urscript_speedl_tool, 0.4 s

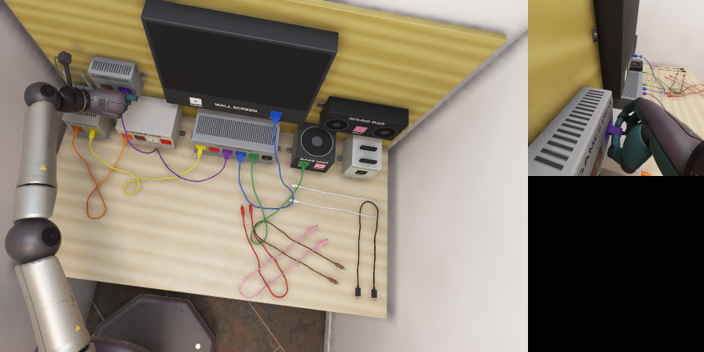R -317 949 557, 12 81 58, 98 -1 -18, 4, tips 16 34 106, 18 60 109, 7 45 63, -10 43 56, -22 42 50. Base. Camera 1158, 10 94 32, 99 -11 0

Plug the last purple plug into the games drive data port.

speedl(in_tool([0.004, 0.000, 0.006, -0.01, 0.02, 0.05]), a=5)
rq_move(255)
set_thumb([0.000, 0.000, 0.000])
set_index([0.000, 0.000, 0.000])
set_middle([0.000, 0.000, 0.000])
set_ring([0.000, 0.000, 0.000])
set_little([0.000, 0.000, 0.000])
set_base([0.000, 0.000, 0.000])
